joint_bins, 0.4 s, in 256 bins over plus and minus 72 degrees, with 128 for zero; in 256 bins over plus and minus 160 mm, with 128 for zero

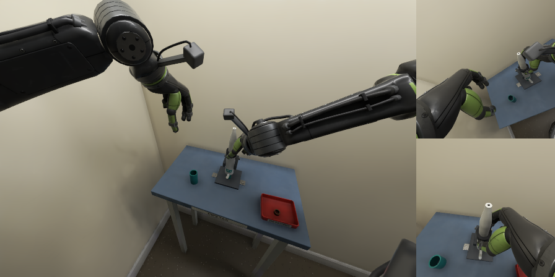R joints -29 142 32 133 63 -56 150, 469 -198 153, 35 35 -87, 70 -71 0, 32, tips 15 23 124, 23 70 126, 5 70 125, -10 43 56, -22 42 51. L joints 120 20 -84 91 93 -78 46, 468 -27 301, 0 -1 -100, -86 51 0, 52, tips 15 -13 124, 23 -80 125, 6 -80 125, -10 -40 66, -21 -39 59. Torso joints 299. Base. Camera 108 -22 486, 80 -19 -57, -23 -97 0

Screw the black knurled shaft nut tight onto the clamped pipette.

121 130 139 127 134 111 137 45 128 128 128 128 128 128 128 128 128 128 128 128 128 128 128 128 128 128 128 128 128 128 138 128 128 128 128 128 128 128 128 128 128 128 128 128 128 128 127 128 128 128
